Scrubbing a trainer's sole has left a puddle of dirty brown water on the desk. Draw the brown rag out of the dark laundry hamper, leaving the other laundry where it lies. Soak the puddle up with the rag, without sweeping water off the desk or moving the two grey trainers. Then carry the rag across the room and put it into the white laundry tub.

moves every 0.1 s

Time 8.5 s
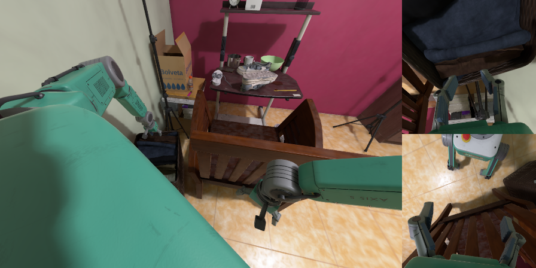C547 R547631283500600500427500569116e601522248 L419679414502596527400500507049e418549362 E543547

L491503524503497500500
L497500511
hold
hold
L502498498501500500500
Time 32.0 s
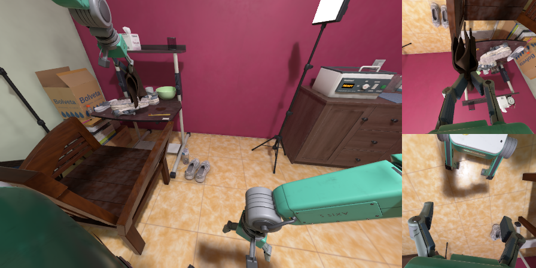C534 R535636290500600500415500553116e594527264 L422524407494576564400500491007e428457289 E532534

B551507518
B556507520
B561508521
B565508522
B568509523
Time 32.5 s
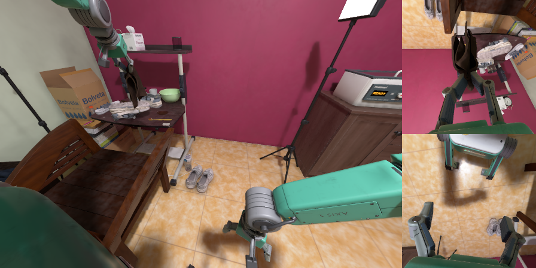C534 R535636290500600500415500553116e594527263 L422525407494576564400500491007e427457288 E532534

B570509525
B572510526
B573510526
B575510526
B575510526
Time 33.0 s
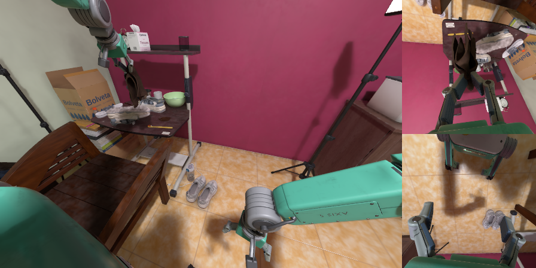C534 R535636290500600500415500553116e594527262 L422525407494576564400500491007e427457288 E532534

B573510525
B571510525
B570509524
B568509524
B564509523
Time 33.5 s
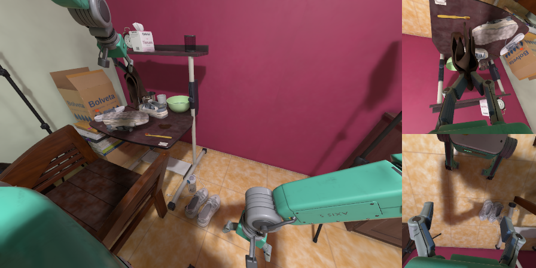C534 R534636290500600500415500553116e594527263 L422525407494576564400500491007e427457288 E532534

B560508521
B556507519
B551506518
B545506516
B539505514
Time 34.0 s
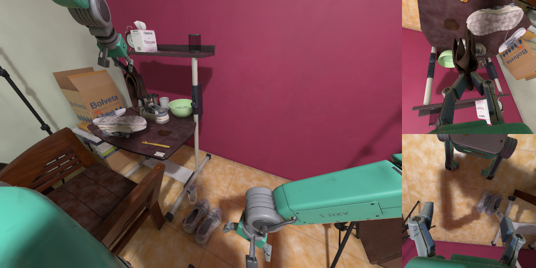C535 R535636290500600500415500553116e594526264 L422525407494576564400500491007e428457288 E532534

B533504512
B527503509
B520502506
B513501504
B506501503
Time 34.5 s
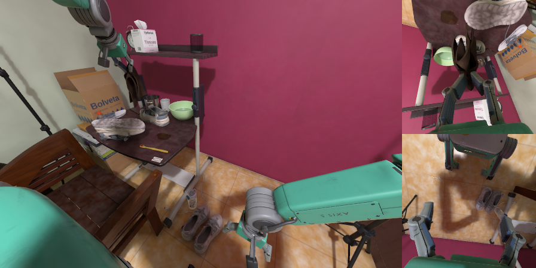C535 R535636290500600500415500553116e595526266 L422525407494577564400500491007e429457290 E532534

hold
hold
hold
hold
hold
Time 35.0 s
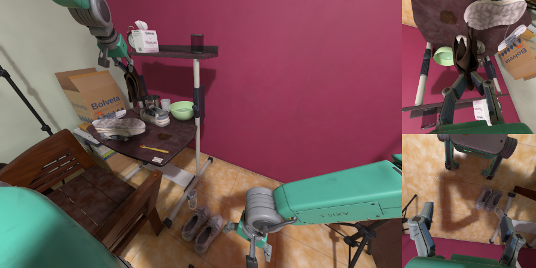C534 R535636290500600500415500553116e595526267 L422525407494576564400500491007e429457290 E532534

hold
hold
hold
hold
hold
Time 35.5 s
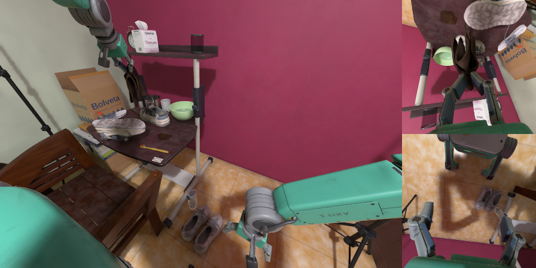C534 R535636290500600500415500553116e595527267 L422525407494576564400500491007e429457291 E532534

hold
hold
hold
hold
hold
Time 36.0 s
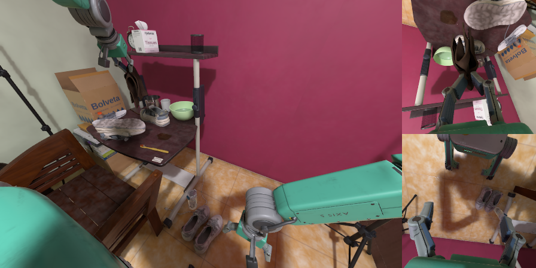C534 R535636290500600500415500553116e595527267 L422525407494576564400500491007e429457291 E532534

hold
hold
hold
hold
hold
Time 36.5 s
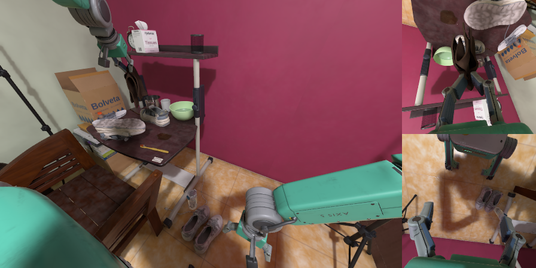C534 R535636290500600500415500553116e595527267 L422525407494576564400500491007e429457291 E532534

hold
hold
hold
hold
hold
